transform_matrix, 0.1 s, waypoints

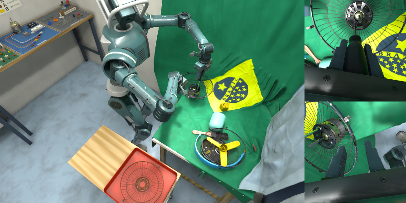R 383 -61 896, 28 30 -91, -62 -67 -41, 35. L 495 23 975, 0 0 -100, 68 74 -1, 29. Base. Camera 328 -888 1820, -11 61 -78, 99 14 -4
right matrix: 0.737 -0.616 0.279 0.383 -0.676 -0.672 0.302 -0.061 0.001 -0.411 -0.912 0.896; gripper: 0.035
left matrix: -0.735 0.678 -0.003 0.495 0.678 0.735 -0.004 0.023 0.000 -0.005 -1.000 0.975; gripper: 0.029
base: 0.000 0.000 0.000

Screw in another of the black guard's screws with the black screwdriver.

right matrix: 0.735 -0.619 0.276 0.383 -0.678 -0.670 0.302 -0.061 -0.002 -0.409 -0.912 0.896
left matrix: -0.739 0.673 -0.008 0.495 0.673 0.739 -0.003 0.024 0.004 -0.008 -1.000 0.973; gripper: 0.000
